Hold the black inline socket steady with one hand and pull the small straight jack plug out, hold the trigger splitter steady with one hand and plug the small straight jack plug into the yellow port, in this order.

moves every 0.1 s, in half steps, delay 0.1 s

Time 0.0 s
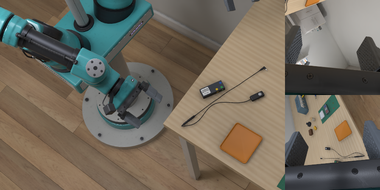C562 R457791380572547449431556454094 L537830495519547414577438483094

hold
R502506499495496504500 L499502496501502497500
R503512501488488508500 L494506489506508492500
R508526504478476515500 L488512481509516482500
R511540507466462525497 L480518471514524472497
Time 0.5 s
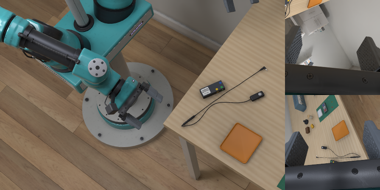C562 R458794381574547452433546442094 L536832492517549414571433476094

R513548508460454532500 L478522463517530467500
R511552509458450532500 L475522460518532465500
R510556512456446533500 L475524460520532462500
R509554514459448530500 L475522462518532465500
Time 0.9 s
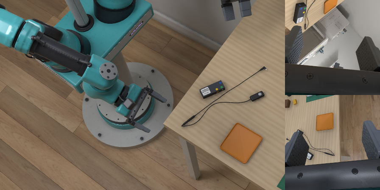C562 R460804382577552463451513414091 L531836485512556418547424455091

R507554517459446530497 L477522461518534465497
R505556517460444532500 L475522460516534465500
R503556516460442532500 L475524460515536468500
R502556518460442532500 L475524460515540468500
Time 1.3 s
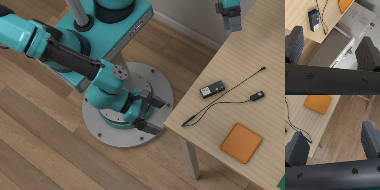C562 R462818386576562481499472404088 L525842475506565424507424436088

R499554517462442531497 L475522460515540468497
R497556518463440529500 L475522460516538470500
R495554516463440529500 L475524460514540470500
R494554514463438529500 L475524460512542471500
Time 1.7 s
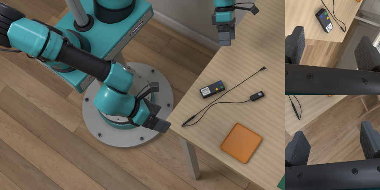C562 R462828390567573492542453422085 L520846467501572430474433431085

R494550514465438528500 L475524462510542472500
R492552513465438528500 L475522460510544474500
R492548513467438527496 L475522462509544476496
R491546511467436527500 L475522460509546474500
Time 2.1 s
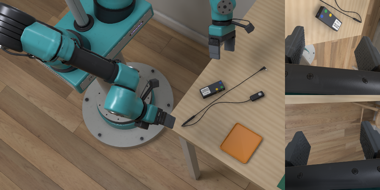C562 R460840393552586499580451466085 L515851458494578437439447441085

R492544509468434525495 L475524460509546474496
R492544509468434525500 L473524460507546477500
R494542508468434525500 L475522462506546479500
R496538508470434524500 L475522460504548480500
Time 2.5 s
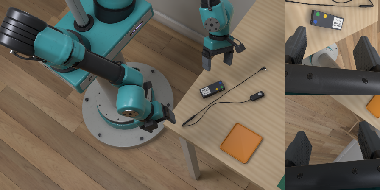C562 R459850395534594498592467522080 L509857449488583445414464465080

R498536507469434522497 L475522460502550480497
R501534508469432522500 L475522460503550482500
R503534510471432522500 L475522460503548482500
R507532510471432520500 L475524460501550483500
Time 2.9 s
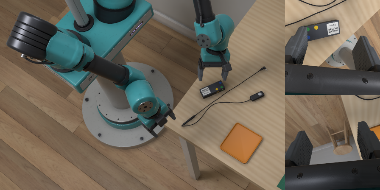C562 R459858397519598490571493570077 L504862440481586453402478500077

R510530512472432517497 L475522462500550485497
R511528515472432517500 L475522462500550487500
R514526519472432517500 L475520462498550488500
R519524521473432515500 L475520460495550491500
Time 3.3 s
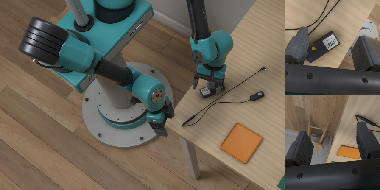C562 R461864400514596476525520595074 L498867431474589463408489538074

R521524527475430514500 L475522460496550493500
R520522529475432512500 L475522462496548493500
R520520531476438510497 L476520466496546493497
R518516530481448506500 L483516472498538492500
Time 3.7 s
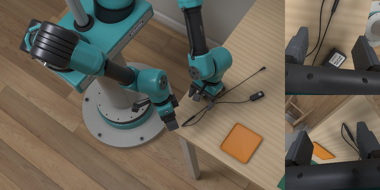C562 R465869406519592466472539588074 L492871422467590471428496570073

R514510523487462504500 L488510481498526494500
R509506514492476502500 L489506487497516497500
R505504509496488501500 L496504495497508499500
L499502498500504500500
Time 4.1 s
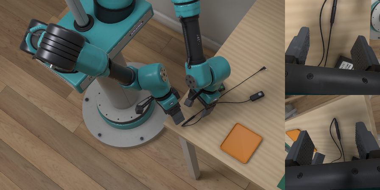C562 R468871411525589463450545574071 L490873419466591475442500581071

hold
hold
hold
R503508497500500500490 L494506495497498503490
R508518493500498500467 L488512489494498508467
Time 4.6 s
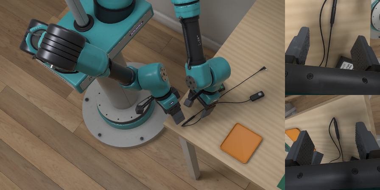C562 R468872411526589463449545573071 L490874418465590476443500582070

R513526489 L483518485492498513500
R515530489500500500465 L477522482488498516469
R515532489 L476522483488498516500
R513528489 L478520484490498514500
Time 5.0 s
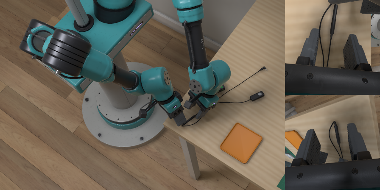C562 R470877409526589463448545573043 L486877416458586470442500581038

R508518493 L486512490493500511500
R505510496 L492508494496500508500
hold
hold
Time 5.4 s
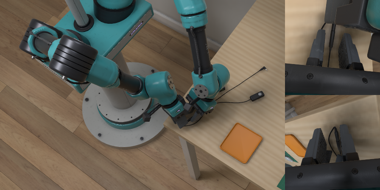C562 R473881407526589463448545573026 L483881413451580465441500581025

R500500500
hold
L500502500500500500487
L499506498
L497512499
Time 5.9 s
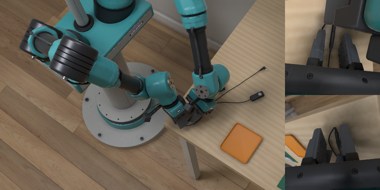C562 R473882407526589463449545573026 L483881413451580465441500581016

L496512499
L497510499
L498506501
L498504501
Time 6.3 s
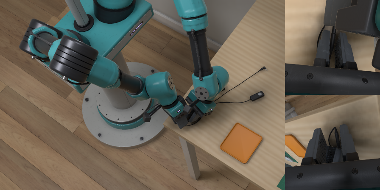C562 R473882407526589463449545573026 L482883412451580465441500581012

hold
L500502500500500500487
hold
hold
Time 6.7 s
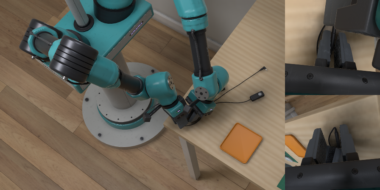C562 R473881407526589463449545573026 L482883412452580464441500581007

hold
R500500500500500500497
R500502500 L498496501
R502506499500498500496 L498490501
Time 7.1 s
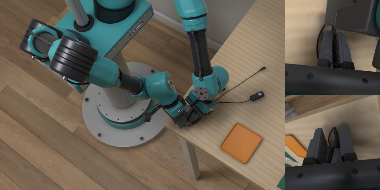C562 R473882407526589463449545573023 L482883413451580465441500581007

R504508499 L500486500
R503508497 L502488499
R501506497 L500492500
hold
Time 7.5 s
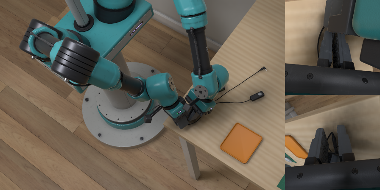C562 R473883407526589463448545573019 L482881413451580465441500581007

hold
hold
R501500502500500500481
hold
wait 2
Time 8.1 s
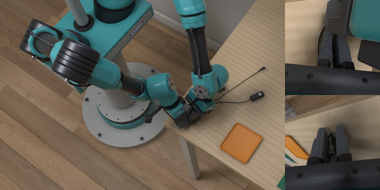C562 R473883407526589463448545573007 L482880413451580465441500581007

hold
hold
R499502498
R497502497
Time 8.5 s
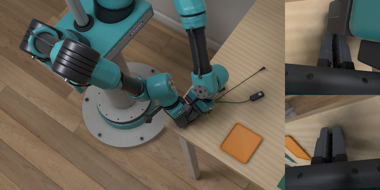C562 R473883407526589463448545573006 L482880413451580465441500581007

R492500494
R489500493
R489500491500500500500
R488500489
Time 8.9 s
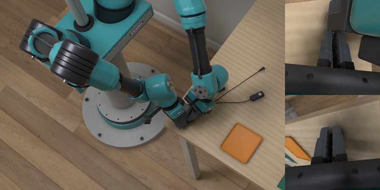C562 R472883406526589464448545572006 L481881412451580464441500581007

R489500491
R492500494
R495496497 L501504497
R497494499 L503512497
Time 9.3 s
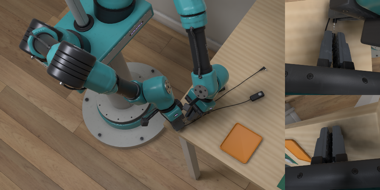C562 R470883404526589463448545572006 L482880413451580465441500581007

R500492500 L503516495
R500490500 L503514495
R500490500 L501508497
hold
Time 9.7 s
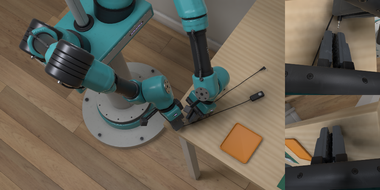C562 R470881404526589463448545572006 L483883412451580465441500581007

hold
R500500500
hold
L500500500
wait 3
L500500500500500500510
L500500500500500500509
hold
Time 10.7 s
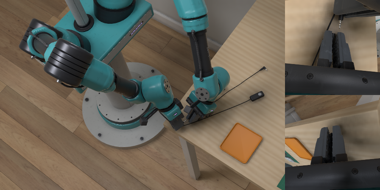C562 R470881404526589463448545572006 L483883412451580465441500581008

hold
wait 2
L500494500500500500503
L503480503
L508466512504496499508
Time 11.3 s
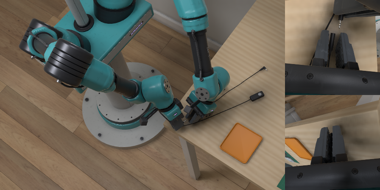C562 R470881404526589463448545572006 L483883412451580465441500581017

L509458529512482498500
L508462546520468496506
L506480559527456493500
R500498500 L502494566534448494506
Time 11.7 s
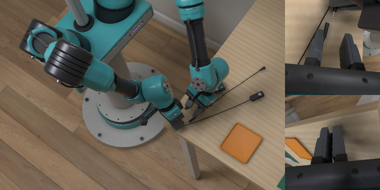C562 R470881404526589464448545572006 L484875418457583465431495572031

R504488499 L499500563532448494500
R507478496 L500500554525450494500
R509472495501498502500 L501500548522452495506
R516464499502494506500 L499500544520456496500
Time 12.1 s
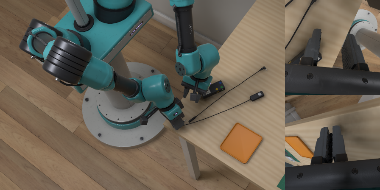C562 R471878404526589464448545572006 L485874432475593472407485533041

R523458499504490507500 L501502535515460495500
R525456498505490509500 L501502535515460495507
R528462502506486513500 L501500531513460496500
R533472506509478516500 L501500523510462497500
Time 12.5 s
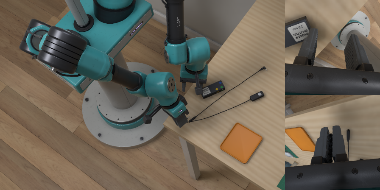C562 R475870403524592468441540570006 L485874440484596477401485505050

R538476507509474516500 L500500521508464498500
R538478507507474517500 L502500520508464498500
R538478509508472518500 L502500518508462498506
R541484510509470520500 L502500514508460498500
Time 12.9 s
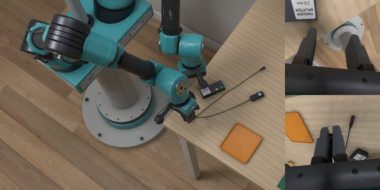C562 R484863405517596479423526558006 L485874445493598481404488473054

R542488512507468523500 L502498512508460498500
R542490512507468523500 L502500512507460496507
R543492511511466528500 L503500510507452496500
R545498511516464537500 L504500505506440494500
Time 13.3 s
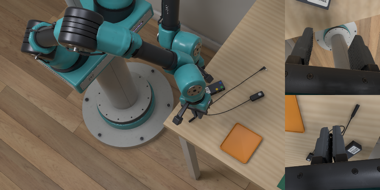C562 R493861407505599488409509539006 L485874448500599485417492445063

R542502512519466540500 L503498497506434492506
R533504511520472538500 L505498488505430490500
R523504507518480530500 L507498481505426488506
R514504506513488521500 L506500473503424484500
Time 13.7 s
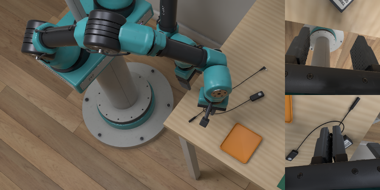C562 R501861409481598499403482518006 L486874447511599492448499414069

R507502502506492511500 L507498468502426480506
L507498462499430477500
R502500499501500502500 L507498462499436477504
L507498468500448479500
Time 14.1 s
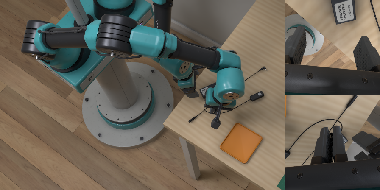C562 R503861410471596503405471510006 L488873440527596505508503400085

L505498475499462484500
L503498484498474488500
L501500491500486494500
hold
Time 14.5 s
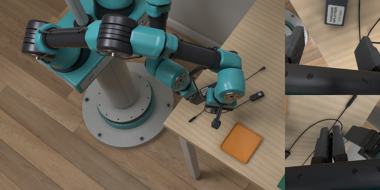C562 R503861410471596504405470510006 L489873435535593513534500406085

hold
hold
R500504500 L508504504502500493494
R501510504 L514508506505500484481
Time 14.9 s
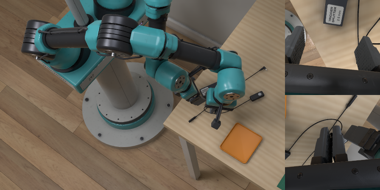C562 R503861410471596504405471510006 L489873435536592514535500406085

R501518508 L524512509509500476500
R501524510 L529516512510500472483
R502528512500498500500 L529520512509498474500
R502528512 L524524509507500477500
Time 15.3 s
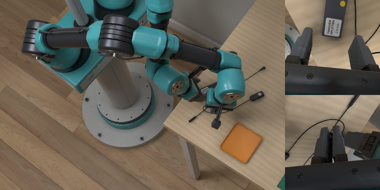C562 R503865411471596503405470510006 L494876437549585519536500407057

R502528512 L517526507506500486500
R502528512 L510526505
R502528512 L507518502
R502526512 L502512499499500498460
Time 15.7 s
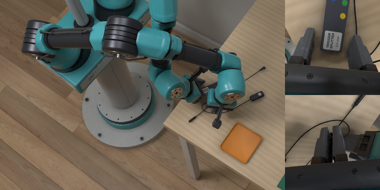C562 R503871414471596503405470510006 L498881439558578523537500407056

R502516508 L500506500499500498460
L500502500500500500460
L500500500501500502460
L500500500500500500490
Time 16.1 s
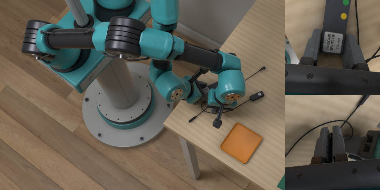C562 R504875416471596503405470510006 L498883439559578523537500407036

L500500500500500500490
R500502500 L501500502500502500490
R499512504 L499500503500508500500
R501524508 L499500503500516500500
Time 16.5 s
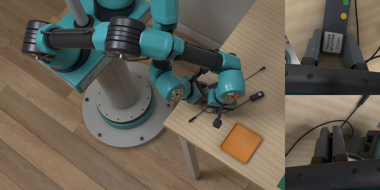C562 R504875416471596503405470510006 L498883439559578523536500407035

R502528512 L499500504500528500500
R502528512 L499500509500538500500
R501524510 L497500511501544502500
R500518506 L499500509501542502500
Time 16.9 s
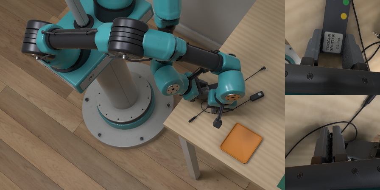C562 R504881418471596503405470510006 L497883440563577508513500401035

R501512504 L500500506498532501500
R501508502 L501500504498522501500
L501500502500512500500
hold
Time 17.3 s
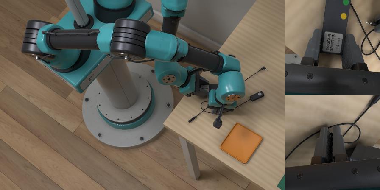C562 R504883419471596503405470510006 L497883441563578495492500400035

hold
hold
R500502506
R502502512 L500500500
